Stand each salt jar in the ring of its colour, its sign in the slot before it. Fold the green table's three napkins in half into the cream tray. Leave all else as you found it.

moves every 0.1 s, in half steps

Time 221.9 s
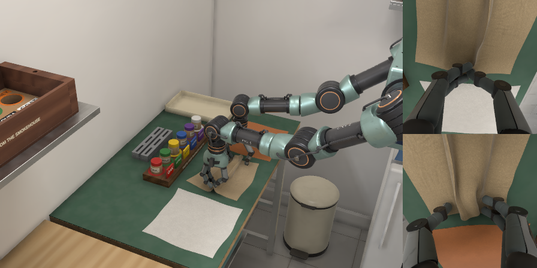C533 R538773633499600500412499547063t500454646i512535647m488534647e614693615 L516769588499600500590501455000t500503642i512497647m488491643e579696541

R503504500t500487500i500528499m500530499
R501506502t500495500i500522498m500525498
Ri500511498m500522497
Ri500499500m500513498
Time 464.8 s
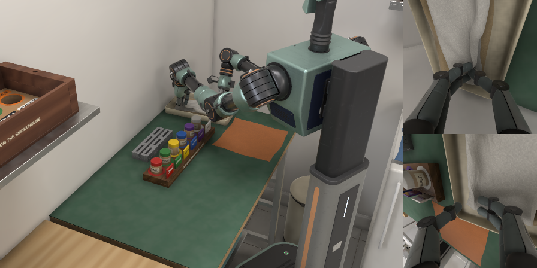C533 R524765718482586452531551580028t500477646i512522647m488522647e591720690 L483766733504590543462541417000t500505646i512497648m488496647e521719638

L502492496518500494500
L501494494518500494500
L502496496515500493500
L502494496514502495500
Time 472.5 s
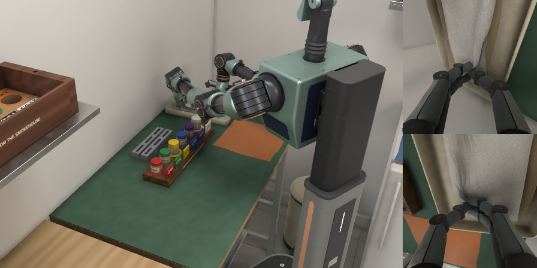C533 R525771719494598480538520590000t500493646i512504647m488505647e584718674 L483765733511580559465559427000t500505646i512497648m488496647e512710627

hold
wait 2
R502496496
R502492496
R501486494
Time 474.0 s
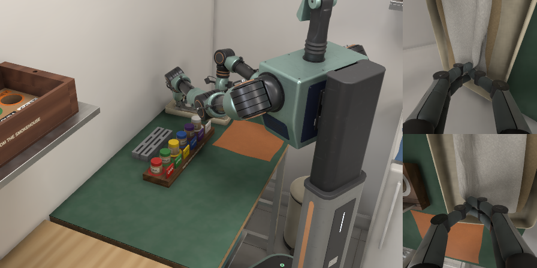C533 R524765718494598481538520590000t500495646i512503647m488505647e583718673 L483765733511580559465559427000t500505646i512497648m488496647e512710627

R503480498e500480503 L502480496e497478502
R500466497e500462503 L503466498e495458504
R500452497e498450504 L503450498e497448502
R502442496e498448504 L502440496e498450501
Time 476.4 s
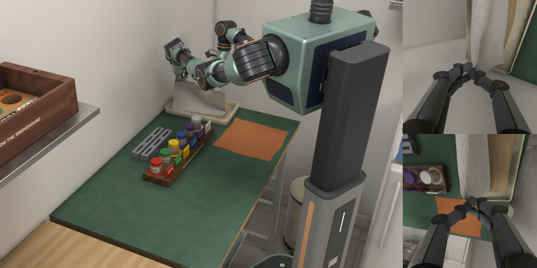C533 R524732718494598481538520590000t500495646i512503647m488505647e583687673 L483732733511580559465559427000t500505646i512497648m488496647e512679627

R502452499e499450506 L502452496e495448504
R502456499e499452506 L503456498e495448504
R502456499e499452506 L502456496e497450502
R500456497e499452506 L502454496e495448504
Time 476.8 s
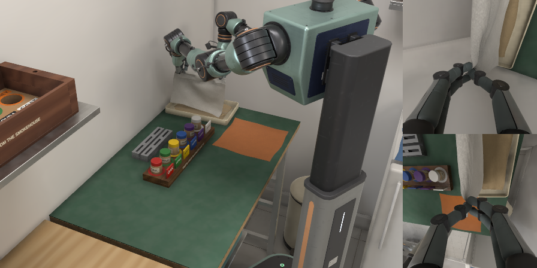C533 R524723718494598481538520590000t500495646i512503647m488505647e583678673 L483723734511580559465559427000t500505646i512497648m488496647e512670627

R502454496e498452504 L504454495e497450502
R502454496e498452504 L502454496e495448504
R503454498e499452506 L502454496e495448504
R502454499e499450506 L502452496e495448504
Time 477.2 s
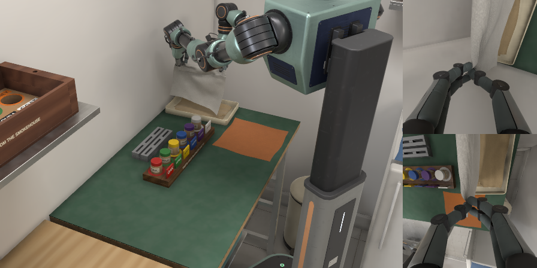C533 R524714718494598481538520590000t500495646i512503647m488505647e583669673 L483714733511580559465559427000t500505646i512497648m488496647e512661627

R502460499e499452506 L502458496e495448504
R500472497e501458504 L504472495e494450505
hold
R503496498 L502494496
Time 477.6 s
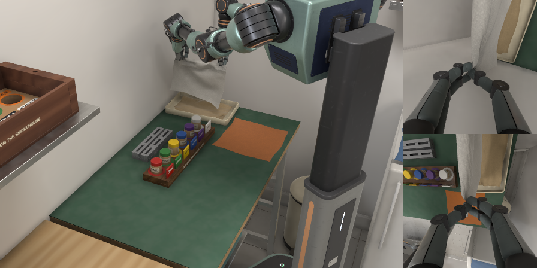C533 R524709718494598481538520590000t500495646i512503647m488505647e583662673 L483709733511580559465559427000t500505646i512497648m488496647e512653627

hold
R502496499
hold
hold
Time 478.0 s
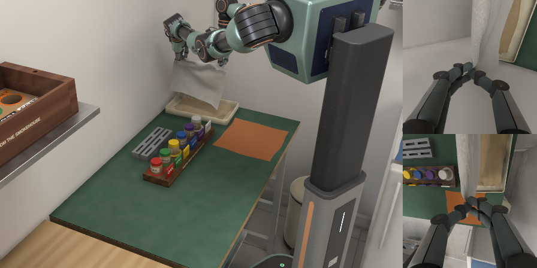C533 R524709718494598481538520590000t500495646i512503647m488505647e583662673 L483709733511580559465559427000t500505646i512497648m488496647e512654627

hold
hold
hold
hold
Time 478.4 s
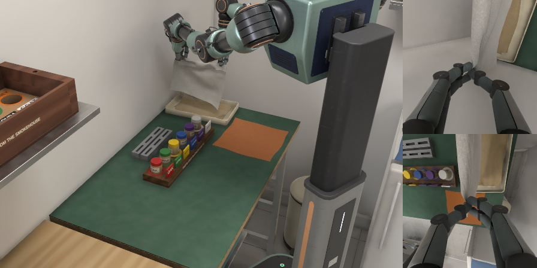C533 R524709718494598481538520590000t500495646i512503647m488505647e583662673 L483709733511580559465559427000t500505646i512497648m488496647e512654627

hold
hold
hold
R502496499500498500500 L502496496499498498500
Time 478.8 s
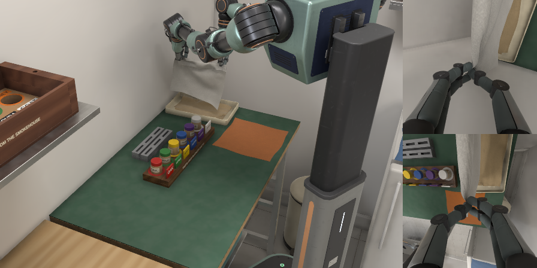C533 R524709718494598481538520590000t500495646i512503647m488505647e583662673 L483709733511580559465559427000t500505646i512497648m488496647e512654627

R502496499501496502500 L501494494497496500500
R501494502501492502500 L497492492494492499500
R501492504503490500500 L497490490492490499500
R499488508503488500500 L496488488488488497500
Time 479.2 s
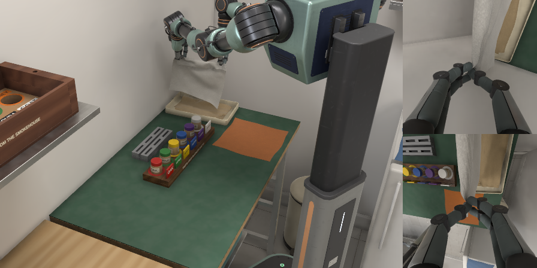C533 R524708719494598481533520592000t500495646i512503647m488505647e583661673 L482708733509582557469556423000t500505646i512497648m488496647e512653628

R498488507504486502500 L496486488486486495500
R498486507504484502500 L493486488488486497500
R496486508504484502500 L493484488488484497500
R497484510503484500500 L493484485486484495500
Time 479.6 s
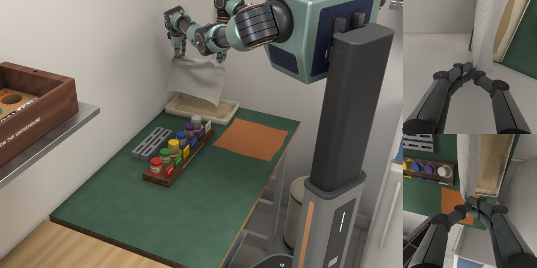C533 R523706722495598483522518596000t500495646i512503647m488505647e582659675 L480706731505587549480549415000t500505646i512497648m488497647e511649629

R497484510503484500500 L493480485486484495500
R496482511506484501500 L493482485488484497500
R496482511506482501500 L492480483489484499500
R493480510504480499500 L494478482489482499500
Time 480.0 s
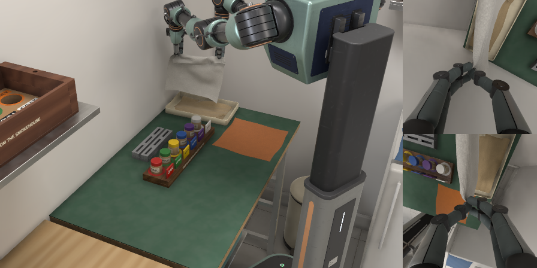C533 R522703724497599485512515598000t500496646i512503647m488505647e580655677 L478703729502591542490542410000t500505646i512497648m488497647e510644631

R493478510504480499500 L494476482489482499500
R491476512504480499500 L494476482489482499500
R493476513506482501500 L494476479490484497500
R493474513504482502500 L495474481490484497500
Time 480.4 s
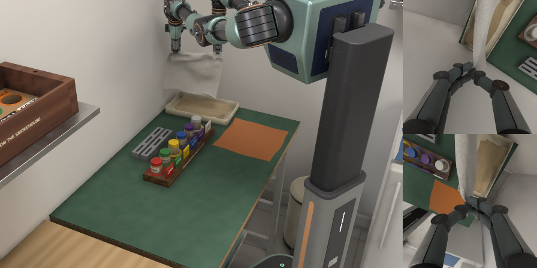C533 R519699728500599488496511599000t500496646i512503647m488505647e578649679 L476698726499594534503534406000t500505646i512497648m488497647e510642632

R493474513502482503500 L495472481490482497500
R493472513501482502500 L495470481492482496500
R491470514501480502500 L495472481491482494500
R490470513502480503500 L495470481492482496500
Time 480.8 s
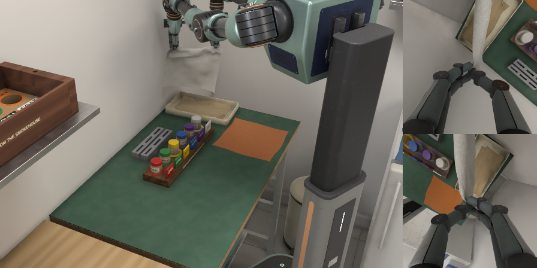C533 R517693731500599489482511598000t500496646i512503647m488505647e576641683 L474693723498596528516528405000t500505646i512497648m488497647e509639633

R489470511504482505500t500522487 L497470480495482496500
R490472510506482505500 L499474478498482497500
R492470509508482507500 L497472480499482498500
R492474509508482507500 L498472481499482498500
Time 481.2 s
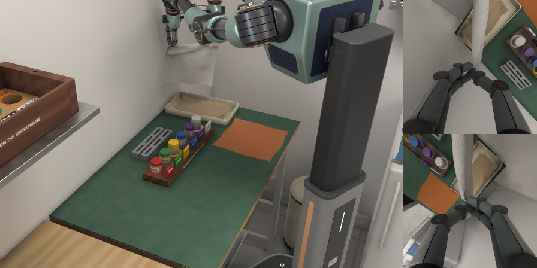C533 R514688735497600493470506595000t500496646i512503647m488505647e575635684 L473688720496597526529526408000t500505646i512497648m488497647e510641633

R492474509508482507500 L501474482500482497500
R490476507508482507500 L501478484499484498500
R490480507508482507500 L501482484498484497500
R490482507506482508500 L500480487496484495500
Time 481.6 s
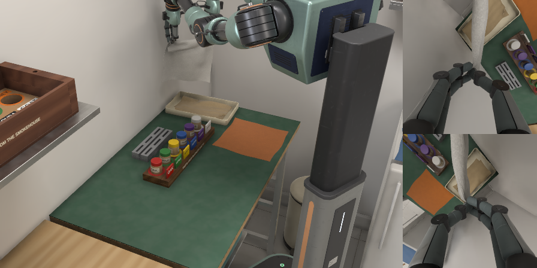C533 R511684737493600498457499590000t500496646i512503646m488505647e574632685 L472684717495597524540524412000t500505646i512497648m488497647e510642632

R492482506506482508500 L499482486495482494500
R492484506506482508500 L497484487494482492500
R492486506506482508500 L500486487496484491500
R494488505506484508500 L501488489497486492500
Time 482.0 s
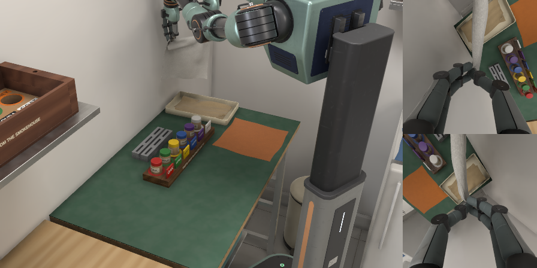C533 R508681740488599501446493584000t500496646i512503646m488505647e574630685 L472681715498598520552518416000t500505646i512497648m488497647e508639633

R496490501505486506500 L503490490496488495500
R499494498504490505500 L503494490496490495500
R500494500502494503500 L504494492498492497500
hold
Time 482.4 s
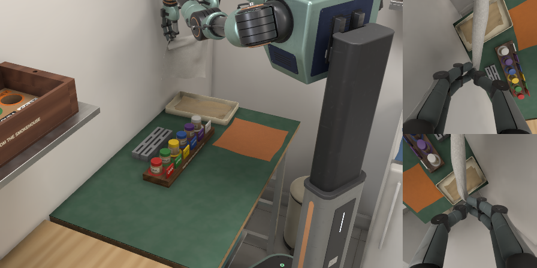C533 R507680741485599502441490580000t500496646i512502646m488505647e575631685 L472680714499598518558515420000t500505646i512497648m488497647e507637633

hold
L502498496
hold
hold
hold
